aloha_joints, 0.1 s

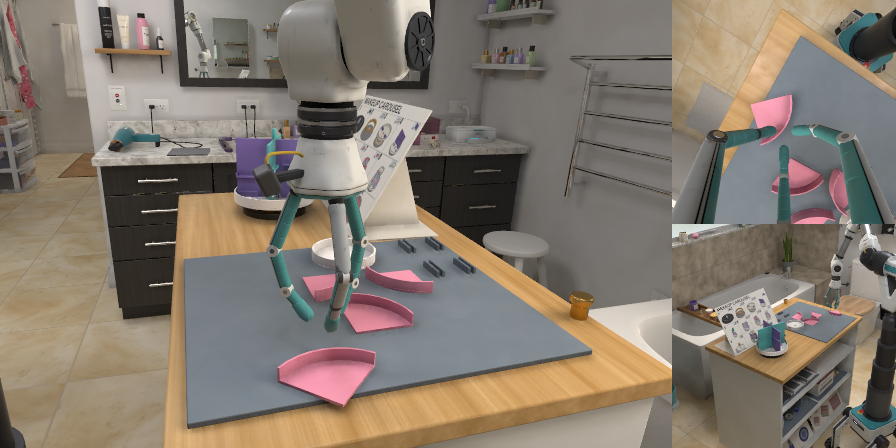R joints 39 133 -113 119 -77 21 124, -12 -557 946, 0 -1 -100, 90 43 -1, 27, tips 0 -20 199, 17 10 200, -17 10 200. Torso joints 498. Base. Camera -497 -625 1219, 94 11 -32, 13 -99 3
[0.684, 2.327, -1.980, 2.072, -1.349, 0.369, 2.159, 0.15, 0.000, -0.020, 0.199, 0.017, 0.010, 0.200, -0.017, 0.010, 0.200, 0.498, 0.000, 0.000, 0.000]

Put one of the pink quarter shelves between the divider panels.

[0.701, 2.322, -1.998, 2.064, -1.324, 0.376, 2.131, 0.16, 0.000, -0.021, 0.199, 0.017, 0.011, 0.199, -0.018, 0.010, 0.200, 0.499, 0.000, 0.000, 0.000]
